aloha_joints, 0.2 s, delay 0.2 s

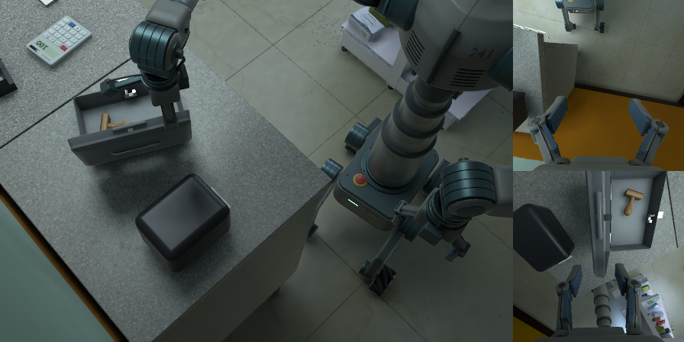R joints 126 41 -110 64 -73 105 56, 575 -370 257, -3 -7 -100, -59 -80 8, 55. L joints 127 35 -102 91 -63 97 -125, 497 165 256, 0 0 -100, 0 100 0, 96. Torso joints 312. Base. Camera 947 104 1199, -36 -24 -90, -60 80 2
[2.220, 0.611, -1.786, 1.593, -1.102, 1.689, -2.183, 1.00, 2.190, 0.718, -1.920, 1.116, -1.275, 1.824, 0.983, 0.57, 0.312, 0.000, 0.000, 0.000]

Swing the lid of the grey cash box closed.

[2.220, 0.612, -1.785, 1.594, -1.101, 1.689, -2.182, 1.00, 2.173, 0.699, -1.919, 1.082, -1.272, 1.824, 0.965, 0.57, 0.312, 0.000, 0.000, 0.000]
